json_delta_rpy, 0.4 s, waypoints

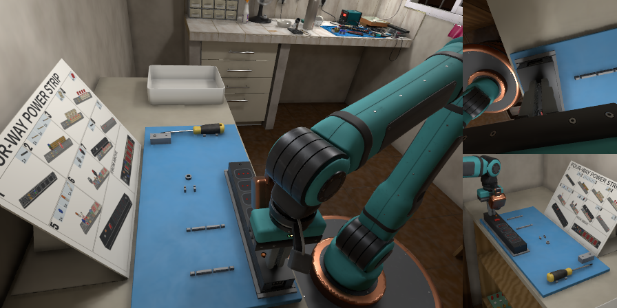R 459 221 64, 0 0 -100, 99 11 0, 8. Camera 601 490 514, -12 -78 -61, -99 9 9

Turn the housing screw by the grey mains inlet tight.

{"arm": {"position": {"x": -0.1, "y": 0.1, "z": -2.0}, "rotation": {"roll": -0.1, "pitch": 0.1, "yaw": -18.0}, "grip": 0.00}}
